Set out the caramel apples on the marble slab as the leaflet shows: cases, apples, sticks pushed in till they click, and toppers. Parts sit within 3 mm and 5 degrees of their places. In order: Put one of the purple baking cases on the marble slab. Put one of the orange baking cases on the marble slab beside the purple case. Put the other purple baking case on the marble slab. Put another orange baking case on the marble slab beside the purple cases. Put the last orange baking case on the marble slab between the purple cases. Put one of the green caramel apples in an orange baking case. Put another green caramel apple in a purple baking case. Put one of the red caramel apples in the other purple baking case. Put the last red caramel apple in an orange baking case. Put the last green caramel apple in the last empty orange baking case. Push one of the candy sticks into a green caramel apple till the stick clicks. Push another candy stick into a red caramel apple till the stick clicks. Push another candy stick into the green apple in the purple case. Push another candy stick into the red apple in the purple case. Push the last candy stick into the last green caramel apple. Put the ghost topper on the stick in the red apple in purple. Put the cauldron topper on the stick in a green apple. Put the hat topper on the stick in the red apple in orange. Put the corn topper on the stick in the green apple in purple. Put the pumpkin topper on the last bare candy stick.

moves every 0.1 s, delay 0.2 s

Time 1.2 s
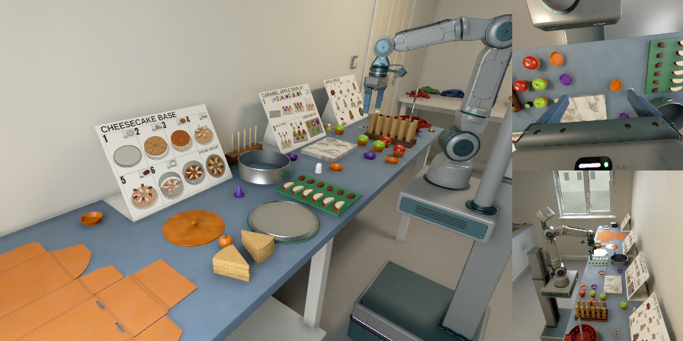C524 R614571559500600500435500424110e695498529

hold
R502504503
R505511507
R509522514
R513532521500500500483
R516540526
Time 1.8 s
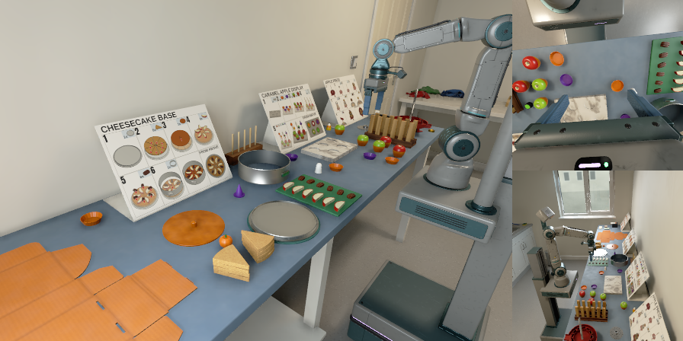C524 R615576561500600500435500424110e695498530

R518545530500501500471
R519547530
R520547531500500500494
R520547530
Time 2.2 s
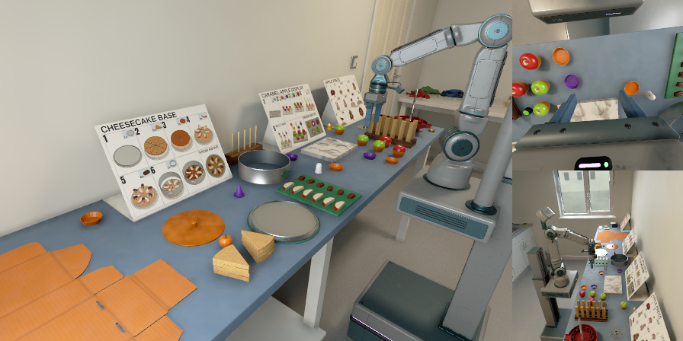C524 R622593573500600500435500424079e690498532

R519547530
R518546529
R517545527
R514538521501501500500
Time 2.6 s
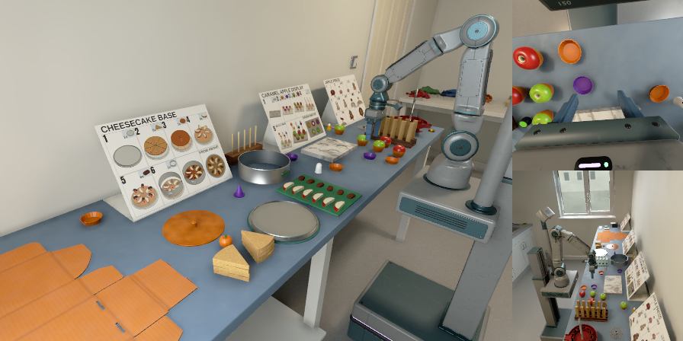C524 R629612585500600499435499424073e678499538

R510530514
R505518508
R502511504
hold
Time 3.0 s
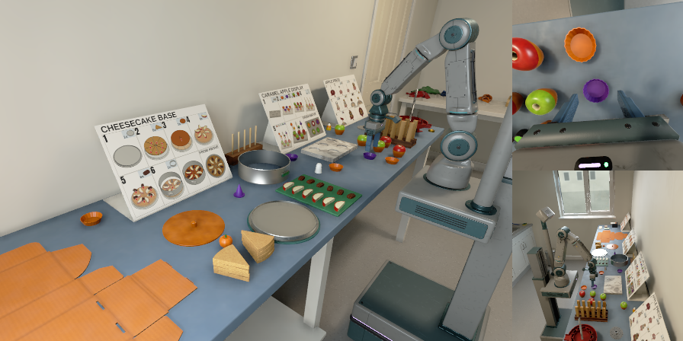C524 R633625592500600500434500425073e669501545

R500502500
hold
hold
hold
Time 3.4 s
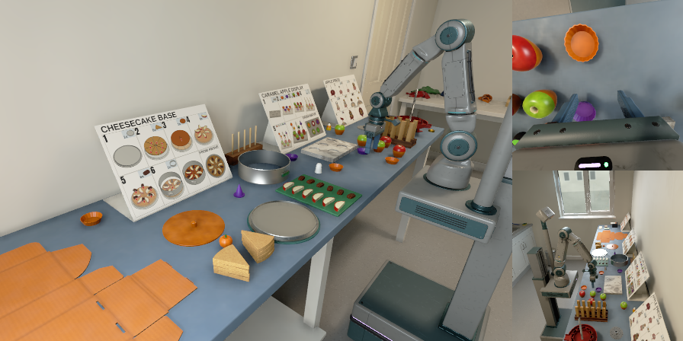C524 R633626592500600500434500425073e668502546

R500495502500498500500
R499491506500495500500
R497489516500491500500
R495492525500488500500
R494498530500487500500
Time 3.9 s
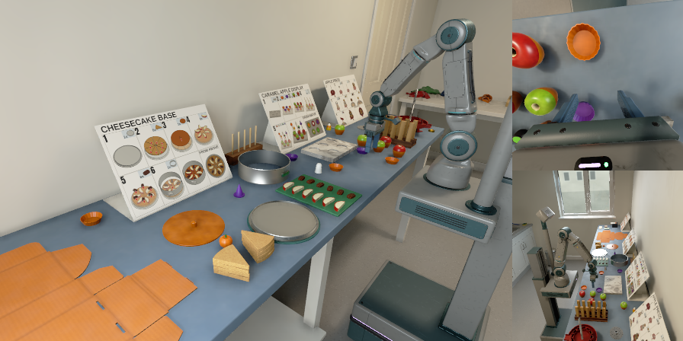C524 R633624593500600500438500422073e668501546

R494503529500487500500
R496507522500490500500
R497509514500493500500
R499508506
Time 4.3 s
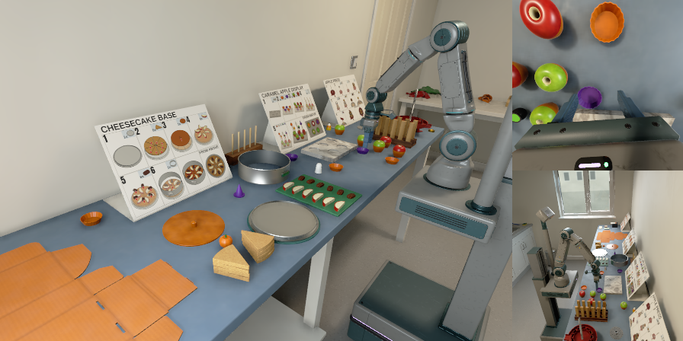C524 R630623605500600500453500412073e663504553

R499505502
hold
hold
hold
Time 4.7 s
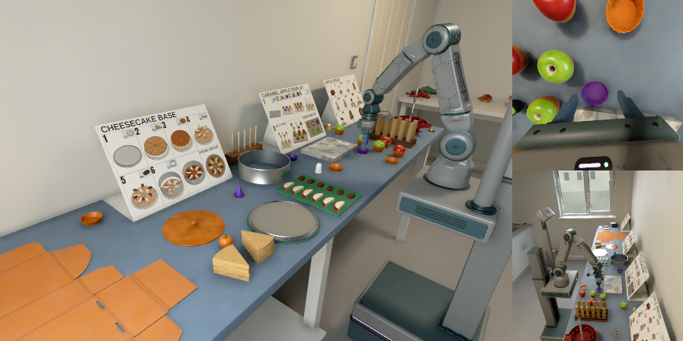C524 R630626607500600500456500410073e661505555

R500506503
R499512506
R499515506
R500514503
R500510501
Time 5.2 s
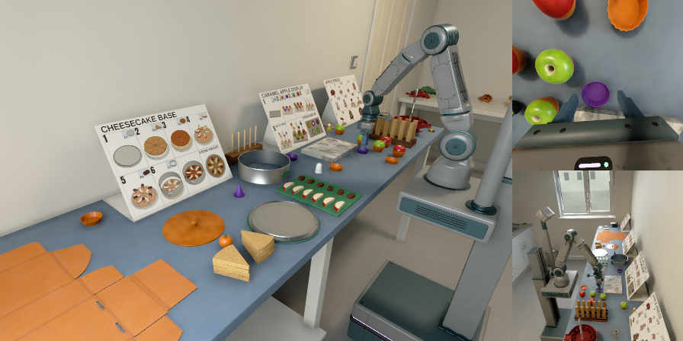C524 R629629609500600500456500410073e659507558

R500506500500500500482
R500503500
hold
R500502500
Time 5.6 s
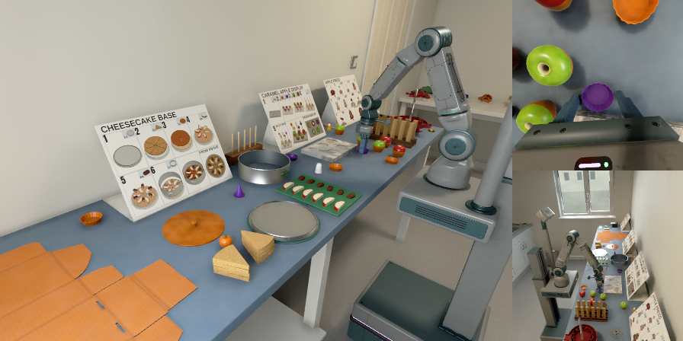C524 R629633609500600500456500410058e657508559

R500502500500500500495
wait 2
R500494500
R498485499
R488478497
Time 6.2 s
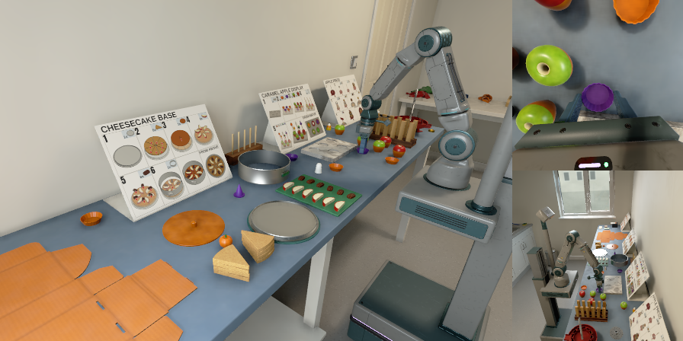C524 R629633609500600500456500410058e658508559

R475478493
R462482489
R454487486
R450491485e479506492
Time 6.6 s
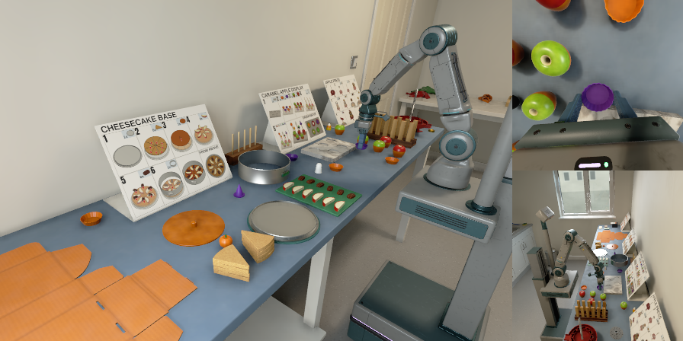C524 R623625607500600500456500410058e658506554

R449494485
R453496486
R460499488
R470503492
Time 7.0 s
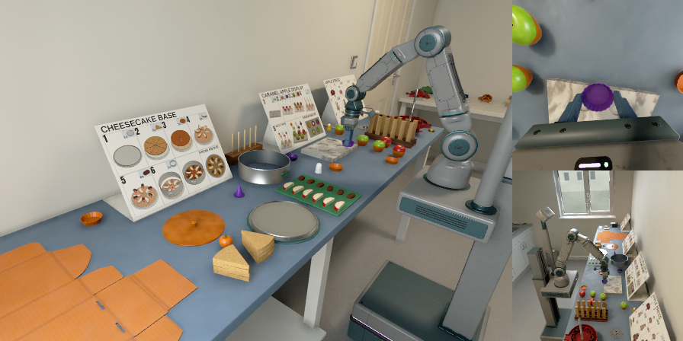C524 R603621601500600500456500410058e650509552

R480506494
R490506497
R496504499500500500500
hold
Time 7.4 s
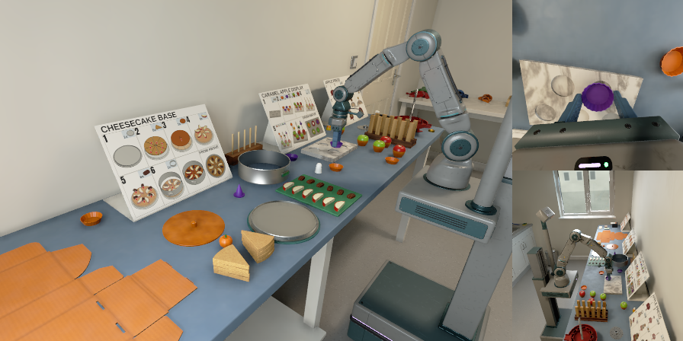C524 R592623597500600500456500410058e645511552

R500501500
hold
hold
R500505500
R500510500
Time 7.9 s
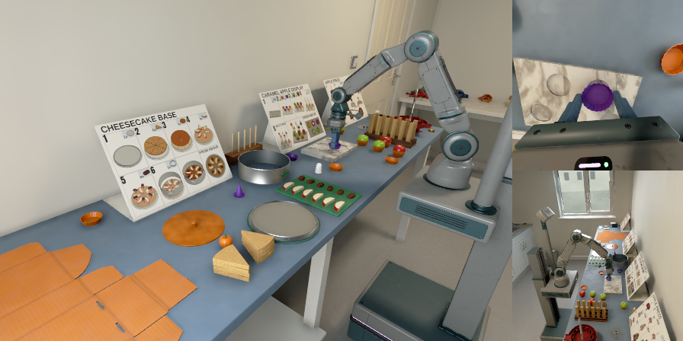C524 R592623597500600500456500410058e644512552

R500513500
R499511500
R500508500
R500506500500500500515
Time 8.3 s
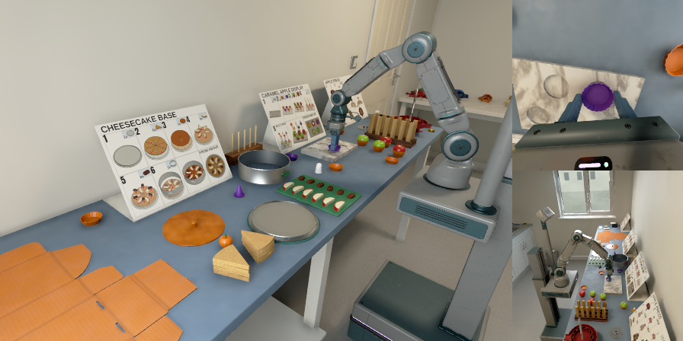C524 R592627597500600500456500410058e642513553

hold
hold
hold
hold
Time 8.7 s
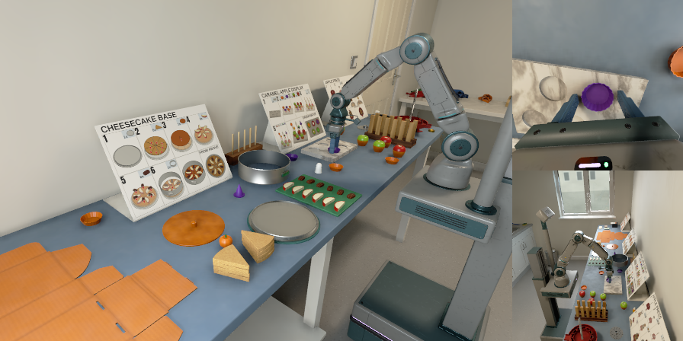C524 R591629597500600500456500410073e641514553

hold
R500494497
R499488493500501500500
R497484481
R495485468500502500500
R494489456500503500500
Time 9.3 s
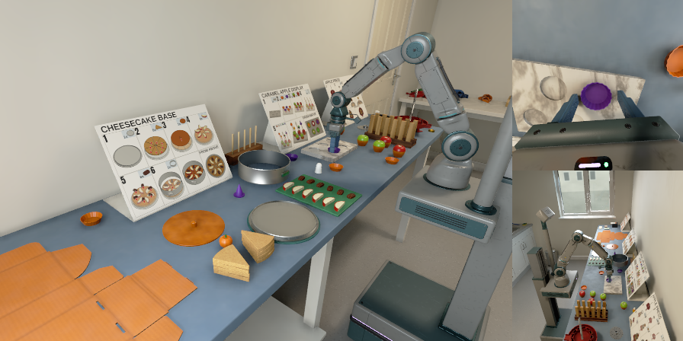C524 R591626595500600500456500410073e644512551

R493494451500503500500
R492498448500503500500
R492500448500503500500
R493502452500503500500
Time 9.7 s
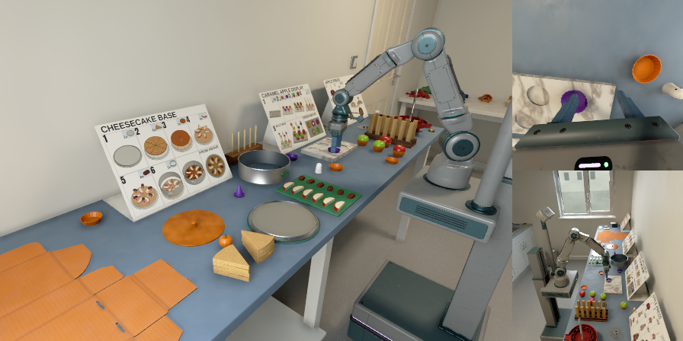C524 R589622578500600500452500412073e647508542

R494505459
R495507470
R497507480500501500500
R499506490
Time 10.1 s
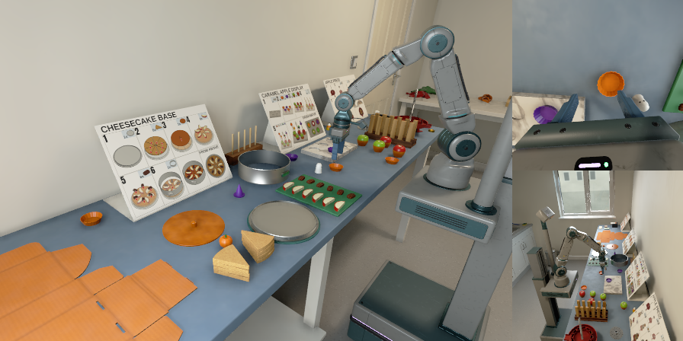C524 R587624559500600500450500414073e648507536

R500505495
hold
hold
hold
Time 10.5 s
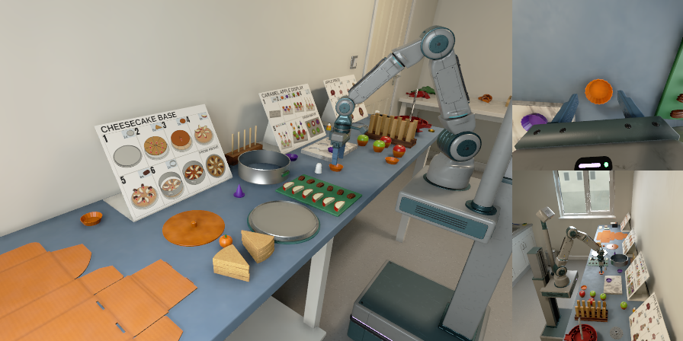C524 R586626555500600500449500414073e647508535

R499507500
R498513499
R498517499
R499514500
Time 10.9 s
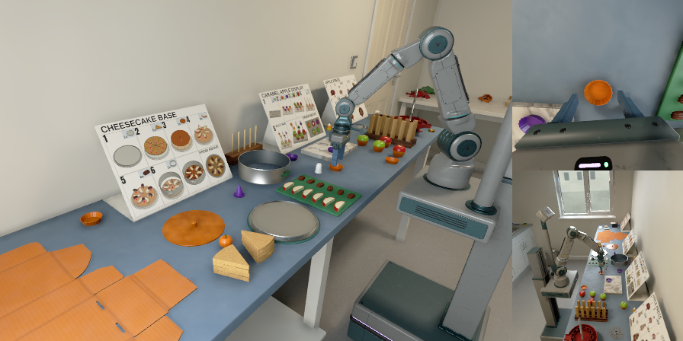C524 R586629555500600500449500414073e645509535

R500510501
R500506500500500500481
R500503500
R500502500
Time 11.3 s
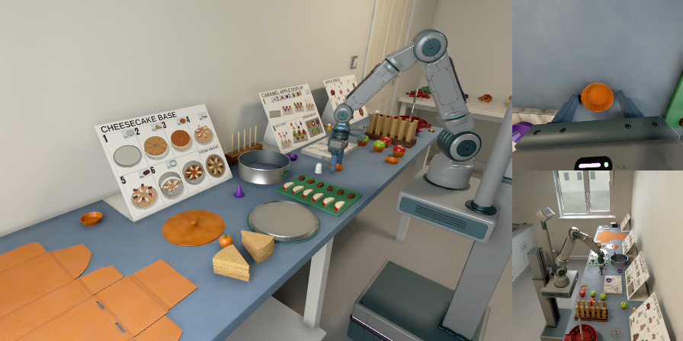C524 R585633555500600500449500414057e642510535

hold
R500502500499500500496
hold
hold
R500494500
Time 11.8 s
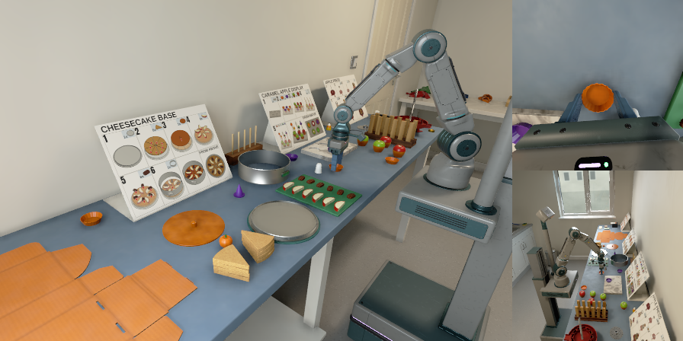C524 R585633555500600500449500414057e642510536

R499486502
R496479513
R492479525
R488483538
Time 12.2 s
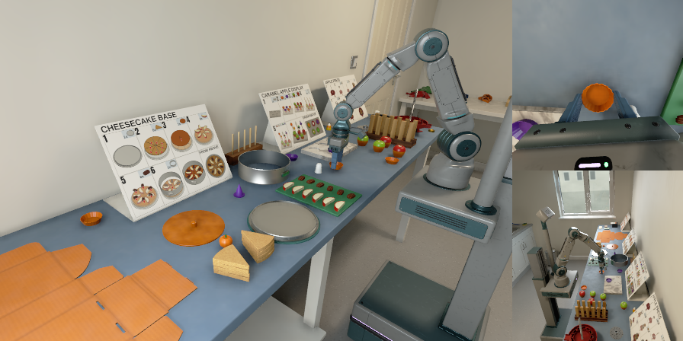C524 R585628557500600500449500414057e644509536

R486488545
R484491549
R483493550e483512517
R484494550
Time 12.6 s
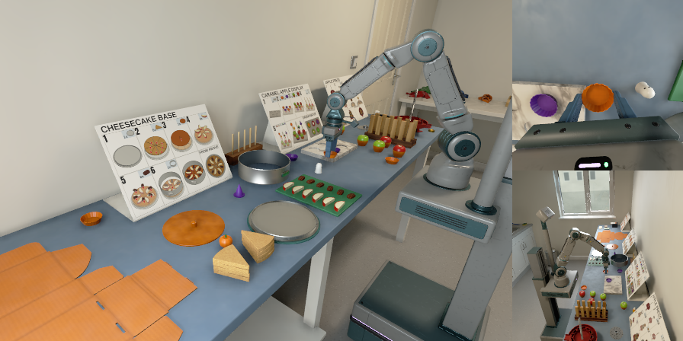C524 R579623573500600499449500414057e641511542

R484496549
R486498545
R487500540
R491503529
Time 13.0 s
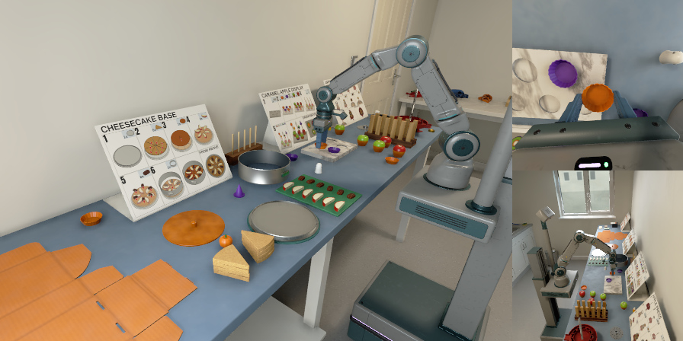C524 R572621593500600499449500414057e634518551

R494506519
R497507509
R498505503
hold
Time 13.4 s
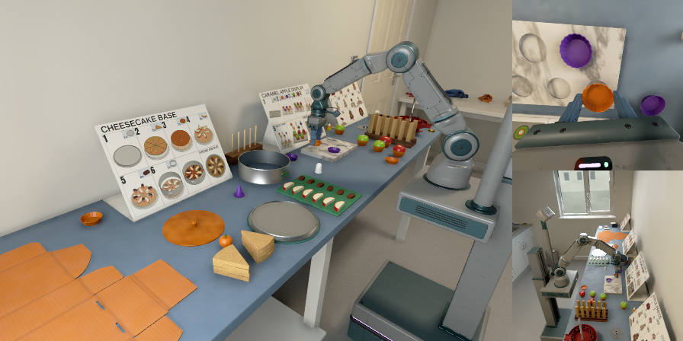C524 R569623602500600499449500414057e630522556

hold
hold
R501505500
R501510500
R501514500
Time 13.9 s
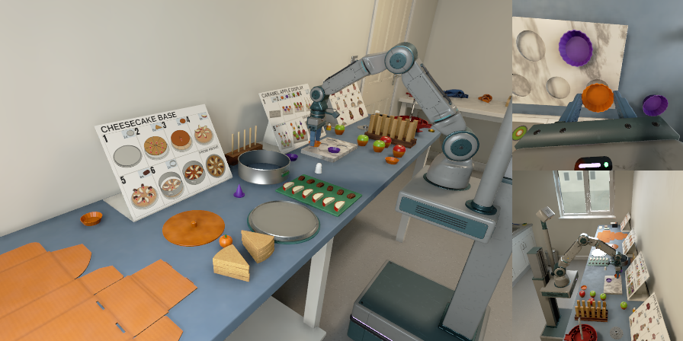C524 R569624602500600500449500414057e630522556

R501512500
R501509500
R500506500501500501516
hold
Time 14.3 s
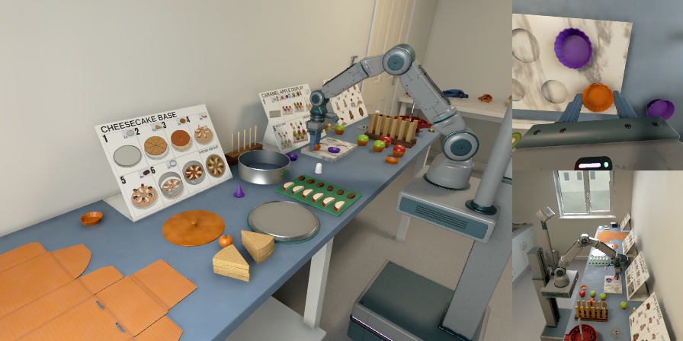C524 R570629602500600500449500414057e629524557

R500501500500500500500
hold
hold
hold
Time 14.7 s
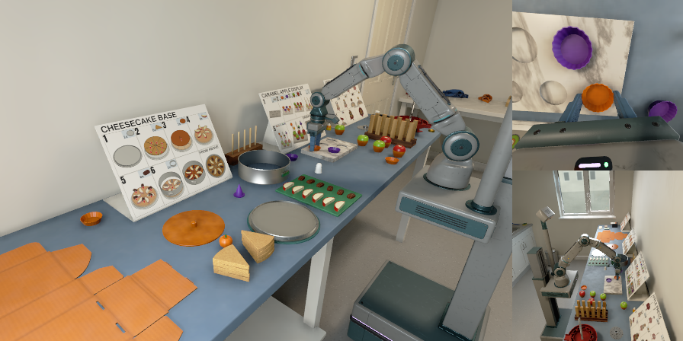C524 R570629602500600500449500414073e628524557

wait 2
R498492498500499500500
R494485495500498500500
R482482487500496500500
R470485478500494500500
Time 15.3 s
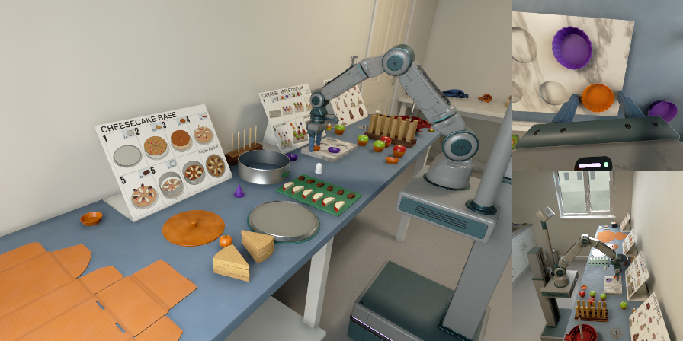C524 R569628601500600500449500414073e629523556

R460491470500493500500
R456496467500493500500
R457501468500493500500
R460504471500494500500
